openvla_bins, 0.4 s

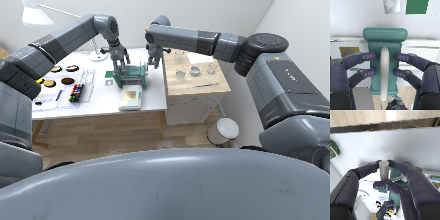R -91 -326 781, -27 30 92, 3 95 -30, 5, tips 22 -12 176, 22 12 176, -22 -20 145, -22 -98 172. L -271 -270 749, 0 48 88, -4 -88 48, 40, tips 22 30 156, 22 -29 156, -22 -30 156, -22 29 156. Camera 1560, 0 -48 -88

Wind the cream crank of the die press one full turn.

128 147 169 128 128 128 0 128 131 128 128 128 128 128 126 123 128 128 128 128 128 128 128 128 128 71 128 128 128 128 128 128 128 128 128 128 128 128
